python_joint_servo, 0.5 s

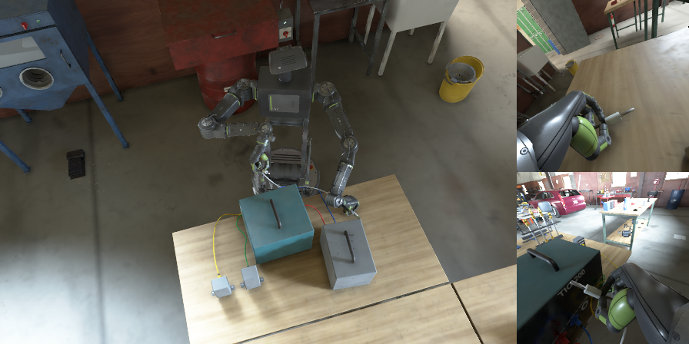R joints 93 32 -88 127 44 -105 155, 490 -79 255, 51 38 -77, 59 -81 0, 0, tips 16 35 106, 19 53 109, 7 45 63, -10 43 56, -22 42 51. L joints 75 28 -99 45 65 -99 161, 561 401 7, 17 18 -97, 71 -71 -1, 0, tips 18 -36 106, 20 -56 109, 7 -44 64, -9 -41 57, -21 -41 52. Torso joints 473. Base. Camera 1520 112 2040, -50 -10 -86, -10 99 -6
right.servo_j([1.631, 0.553, -1.532, 2.209, 0.764, -1.839, 2.700])
right.gripper.move(0.000)
right.move_thumb(0.016, 0.035, 0.106)
right.move_index(0.019, 0.053, 0.109)
right.move_middle(0.007, 0.045, 0.063)
right.move_ring(-0.010, 0.043, 0.056)
right.move_little(-0.022, 0.042, 0.051)
left.servo_j([1.317, 0.483, -1.728, 0.787, 1.130, -1.727, 2.803])
left.gripper.move(0.000)
left.move_thumb(0.018, -0.036, 0.106)
left.move_index(0.020, -0.056, 0.109)
left.move_middle(0.007, -0.044, 0.064)
left.move_ring(-0.009, -0.041, 0.057)
left.move_little(-0.021, -0.041, 0.052)
torso.move(0.473)
base.move(0.000, 0.000, 0.000)

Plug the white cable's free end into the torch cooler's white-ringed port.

right.servo_j([1.628, 0.553, -1.535, 2.210, 0.761, -1.839, 2.702])
right.move_thumb(0.018, 0.045, 0.102)
right.move_index(0.021, 0.044, 0.103)
left.servo_j([1.410, 0.615, -1.718, 1.071, 1.133, -1.729, 2.834])
left.move_thumb(0.019, -0.044, 0.102)
left.move_index(0.021, -0.047, 0.103)
left.move_middle(0.007, -0.045, 0.063)
left.move_ring(-0.010, -0.043, 0.056)
left.move_little(-0.021, -0.042, 0.051)
torso.move(0.474)
